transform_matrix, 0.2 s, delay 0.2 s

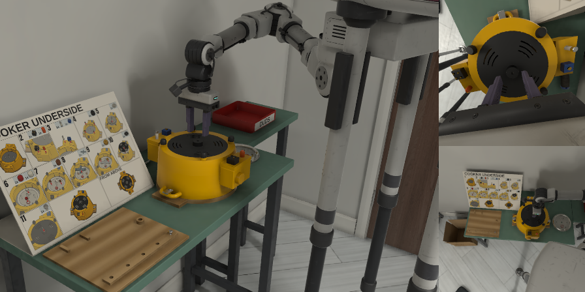R 521 249 936, -1 0 -100, 96 27 0, 42. Base. Camera -461 1044 1447, 68 -61 -41, -65 -76 4
matrix: -0.271 0.962 -0.005 0.521 0.963 0.271 0.003 0.249 0.004 -0.005 -1.000 0.936; gripper: 0.042
base: 0.000 0.000 0.000

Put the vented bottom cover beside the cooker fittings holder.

matrix: -0.271 0.962 -0.003 0.522 0.962 0.271 -0.001 0.248 0.000 -0.003 -1.000 0.936
